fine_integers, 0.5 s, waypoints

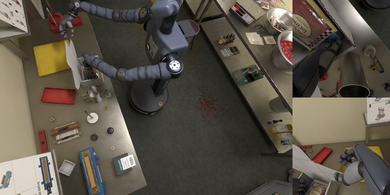R 640 -341 1128, 9 76 -64, 99 -13 0, 28, tips 15 25 125, 21 68 125, 4 68 125, -12 69 121, -27 71 109. L 588 19 968, 17 89 -42, -6 43 90, 29, tips 56 -104 75, 27 -143 97, 5 -152 105, -18 -145 97, -40 -123 85. Base. Camera 493 570 2062, -22 -27 -94, -92 36 11
63973,-34078,112753,-18217,-16029,-8497,2774,1499,2528,12458,2098,6771,12512,399,6831,12518,-1211,6865,12150,-2716,7145,10943,58756,1894,96775,658,25061,15831,2870,5566,-10378,7462,2660,-14335,9683,506,-15161,10454,-1770,-14492,9743,-3991,-12274,8458,0,0,0

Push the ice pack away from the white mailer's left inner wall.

63963,-33946,112752,-18243,-16149,-8488,2808,1515,2492,12378,2099,6818,12545,395,6891,12547,-1214,6861,12145,-2721,7129,10944,58756,1939,95472,675,25071,15805,2865,5570,-10419,7486,2689,-14307,9686,479,-15403,10095,-1764,-14504,9729,-3994,-12307,8427,4,-1,4
